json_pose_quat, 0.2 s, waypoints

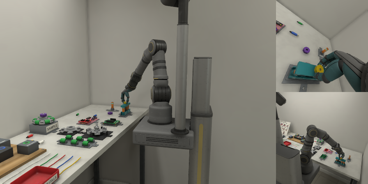R 354 -287 94, -1 0 -100, 82 -57 -1, 19, tips 13 23 104, 20 54 105, 5 55 105. Base. Camera -125 1271 436, 24 -96 -16, -97 -24 0
{"arm": {"position": [0.354, -0.287, 0.094], "rotation": [0.002, -0.885, -0.465, 0.004], "gripper": 0.019, "thumb": [0.013, 0.023, 0.104], "index": [0.020, 0.054, 0.105], "middle": [0.005, 0.055, 0.105]}, "base": [0.000, 0.000, 0.000]}

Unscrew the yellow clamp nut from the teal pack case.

{"arm": {"position": [0.356, -0.286, 0.095], "rotation": [0.003, -0.643, -0.766, 0.001], "gripper": 0.004, "thumb": [0.012, 0.044, 0.096], "index": [0.019, 0.043, 0.102], "middle": [0.004, 0.043, 0.100]}, "base": [0.001, 0.000, -0.001]}
